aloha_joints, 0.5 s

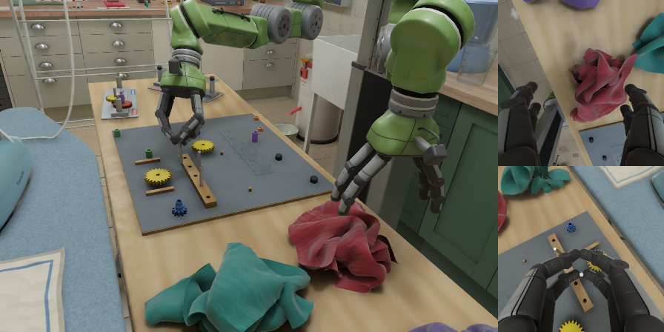R joints -29 19 62 22 45 -87 82, 620 188 112, 28 51 -81, 88 -48 0, 0, tips 18 -8 146, 18 5 146, -18 10 147, -18 -10 147. L joints 49 -6 95 23 122 146 -126, 377 536 122, 0 0 -100, 95 -32 0, 126, tips 18 74 147, 18 -74 147, -18 -74 147, -18 74 147. Torso joints 704. Base. Camera 787 893 454, -37 -79 -49, -91 40 4
[0.852, -0.109, 1.656, 0.405, 2.122, 2.546, -2.196, 1.00, 0.018, 0.074, 0.147, 0.018, -0.074, 0.147, -0.018, -0.074, 0.147, -0.018, 0.074, 0.147, -0.499, 0.338, 1.083, 0.383, 0.777, -1.517, 1.434, 0.00, 0.018, -0.008, 0.146, 0.018, 0.005, 0.146, -0.018, 0.010, 0.147, -0.018, -0.010, 0.147, 0.704, 0.000, 0.000, 0.000]

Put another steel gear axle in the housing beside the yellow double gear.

[0.852, -0.107, 1.654, 0.406, 2.123, 2.544, -2.195, 1.00, 0.018, 0.074, 0.147, 0.018, -0.074, 0.147, -0.018, -0.074, 0.147, -0.018, 0.074, 0.147, -0.337, 0.040, 1.359, 0.503, 0.749, -1.596, 1.593, 0.00, 0.018, -0.005, 0.145, 0.018, 0.001, 0.144, -0.018, 0.003, 0.145, -0.018, -0.003, 0.144, 0.704, 0.000, 0.000, 0.000]
